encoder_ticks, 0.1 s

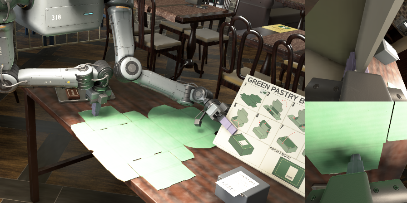R joints -17 -2 -59 104 -21 -103 85, 83 111 797, -21 2 -98, -9 -100 0, 0. L joints 24 -15 72 76 -62 -37 -1, 600 374 859, 94 -19 -29, -4 -88 47, 7. Torso joints 469. Base. Camera 1226 -771 1545, -62 66 -43, 70 71 9
1853,2026,1378,3231,1805,879,3013,0,2326,1874,2867,2915,1341,1623,2033,7,469,0,0,2048

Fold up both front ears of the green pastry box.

1855,2032,1376,3222,1806,892,3015,0,2329,1882,2858,2910,1349,1609,2026,0,468,0,0,2048
